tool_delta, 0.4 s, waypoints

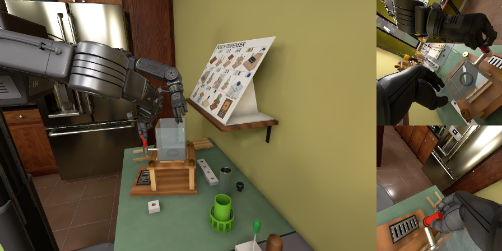R -194 324 716, 1 100 0, -50 1 86, 13, tips 13 26 105, 20 52 105, 5 51 105, -8 36 47, -18 35 43. L -44 266 773, 21 98 0, 0 0 100, 18, tips 13 -23 104, 20 -54 106, 5 -54 106, -8 -34 55, -18 -33 50. Base. Camera 549, -1 36 93, 100 2 0

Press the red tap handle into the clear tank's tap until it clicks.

R500500500500500500487t504534483i497483493m499484492r500499500l500500499 L500500500500500500485t500493500i500510500m500510500r500500500l500500500 B500500500
